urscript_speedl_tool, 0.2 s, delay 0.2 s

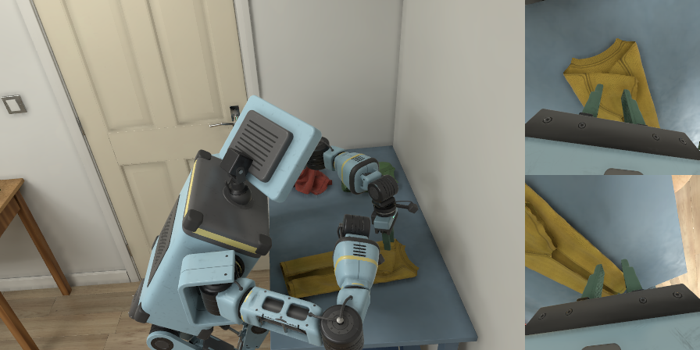R 133 1056 930, -16 99 4, -34 -2 -94, 32. L 304 1069 1076, 11 98 -14, -46 -8 -89, 34. Base. Camera 1157, -6 57 82, 99 11 0

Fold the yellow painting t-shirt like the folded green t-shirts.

speedl(in_tool([0.104, -0.040, -0.015, 0.16, -0.03, 0.41]), a=5) # right
rq_move(181) # right
speedl(in_tool([-0.013, -0.057, -0.010, -0.06, 0.00, 0.52]), a=5) # left
rq_move(176) # left
set_base([0.000, 0.000, 0.00])
